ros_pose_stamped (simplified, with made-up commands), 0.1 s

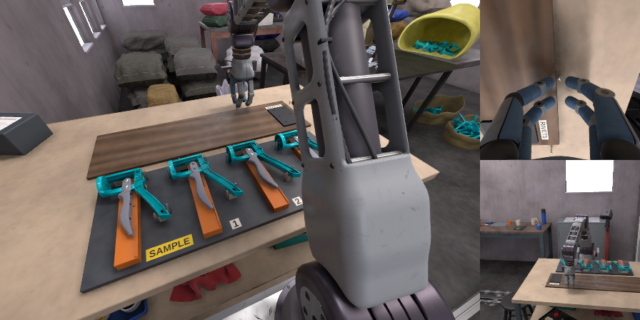R 957 -95 36, 0 0 -100, 100 -1 0, 16, tips 18 -16 147, 18 16 147, -18 16 147, -18 -16 147. Base. Head -22 42. Camera 327 159 359, 69 -27 -68, -37 -93 0
pose: {position: {x: 0.9568, y: -0.0949, z: 0.0355}, orientation: {x: 0.709, y: 0.705, z: 0.001, w: 0.002}}
gripper: {position: 0.0162}
thumb: {thumb_x: 0.0185, thumb_y: -0.0160, thumb_z: 0.1468}
index: {index_x: 0.0184, index_y: 0.0162, index_z: 0.1467}
middle: {middle_x: -0.0184, middle_y: 0.0159, middle_z: 0.1469}
ring: {ring_x: -0.0184, ring_y: -0.0162, ring_z: 0.1468}
base: {forward: 0.0000, left: 0.0000, turn_left: 0.000}
head: {pan: -0.377, tilt: 0.742}

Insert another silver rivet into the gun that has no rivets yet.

pose: {position: {x: 0.9556, y: -0.0938, z: 0.0259}, orientation: {x: 0.709, y: 0.705, z: 0.001, w: 0.002}}
gripper: {position: 0.0160}
thumb: {thumb_x: 0.0185, thumb_y: -0.0166, thumb_z: 0.1468}
index: {index_x: 0.0184, index_y: 0.0165, index_z: 0.1466}
middle: {middle_x: -0.0184, middle_y: 0.0160, middle_z: 0.1468}
ring: {ring_x: -0.0184, ring_y: -0.0163, ring_z: 0.1467}
base: {forward: 0.0000, left: -0.0003, turn_left: 0.000}
